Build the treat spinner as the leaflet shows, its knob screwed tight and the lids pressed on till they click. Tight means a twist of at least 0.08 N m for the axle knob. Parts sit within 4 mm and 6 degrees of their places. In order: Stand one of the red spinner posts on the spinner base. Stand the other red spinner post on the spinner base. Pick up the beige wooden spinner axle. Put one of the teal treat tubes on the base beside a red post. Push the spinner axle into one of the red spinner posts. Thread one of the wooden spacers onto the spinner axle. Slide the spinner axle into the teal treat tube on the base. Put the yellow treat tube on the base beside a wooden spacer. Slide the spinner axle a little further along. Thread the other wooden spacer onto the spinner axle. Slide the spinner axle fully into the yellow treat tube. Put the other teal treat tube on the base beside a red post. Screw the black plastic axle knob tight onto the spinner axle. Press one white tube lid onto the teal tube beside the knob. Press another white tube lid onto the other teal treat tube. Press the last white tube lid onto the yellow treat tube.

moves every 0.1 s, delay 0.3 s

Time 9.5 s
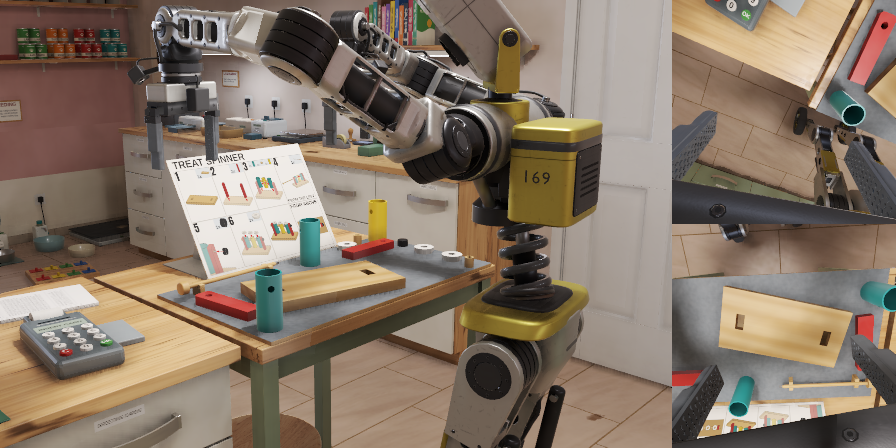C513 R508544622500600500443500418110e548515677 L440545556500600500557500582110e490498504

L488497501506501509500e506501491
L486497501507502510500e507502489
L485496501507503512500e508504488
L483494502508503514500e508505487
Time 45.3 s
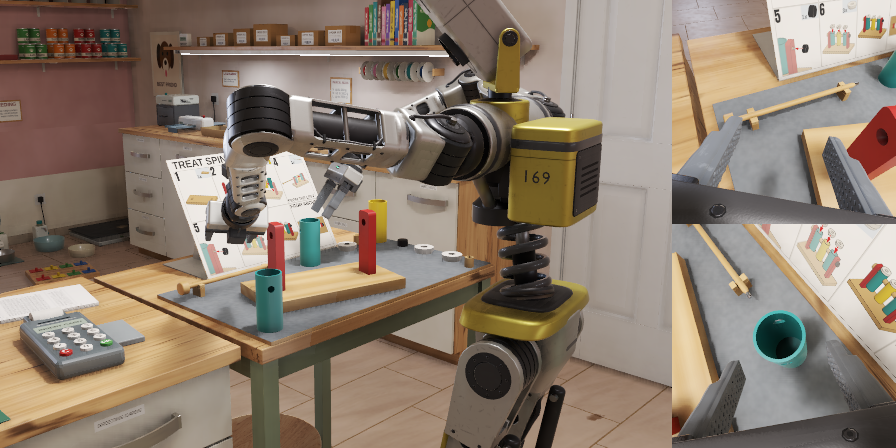C513 R491596692446582480466501594070e587523705 L449590612472555579596511526070e476522509

L509502480496471478500e503506493
L510504479495470477500e502510493
L512503480494470478500e500511496
L514503480492471478500e497510502
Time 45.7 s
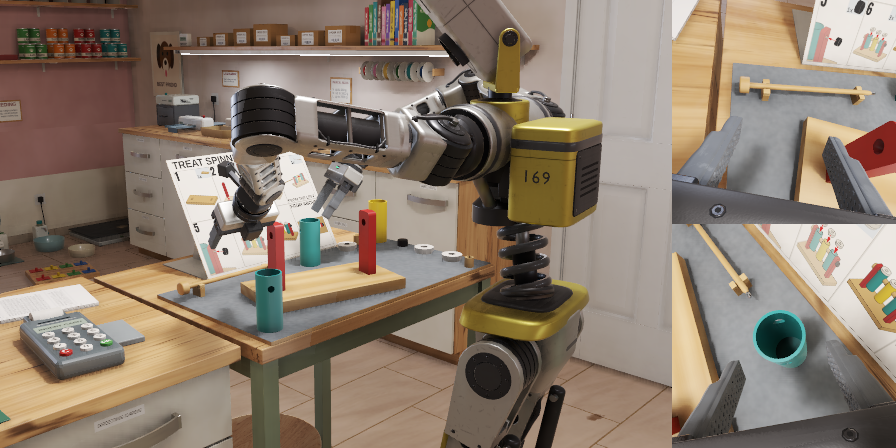C513 R491596692446582480466501594070e587523705 L451590606463566565582490556070e478522506

L515503480491471478500e495505506
L516503480491471478500e495496509
L518503480490472478500
L519502481488473478500
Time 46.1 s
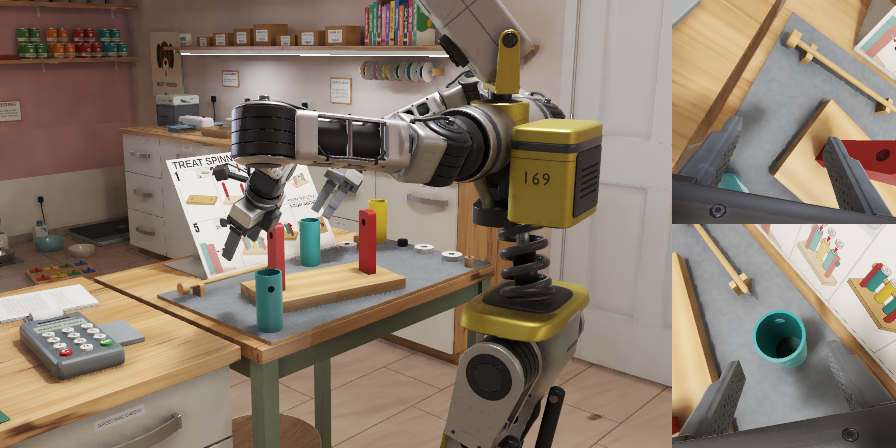C513 R491596692446582480466501594070e587523705 L456592597464584542544476586070e478527504

L521501481487473478500
L520501484487476480500
L516500488490483484500
L511500492493490490500
